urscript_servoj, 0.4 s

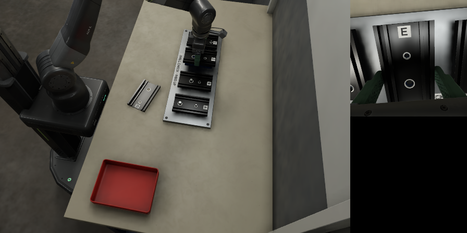R joints -36 45 75 0 59 -145, 552 275 58, 0 1 -100, 1 -100 -1, 80. Torso joints 440. Base. Camera 599 -540 929, -9 49 -87, 98 18 0
servoj([-0.6233, 0.7925, 1.3065, 0.0059, 1.0358, -2.5333])
rq_move(70)
set_torso([0.440])
set_base([0.000, 0.000, 0.0000])

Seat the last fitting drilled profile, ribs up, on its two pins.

servoj([-0.6278, 0.8029, 1.3135, 0.0058, 1.0196, -2.5201])
rq_move(117)
set_base([0.000, 0.000, 0.0001])
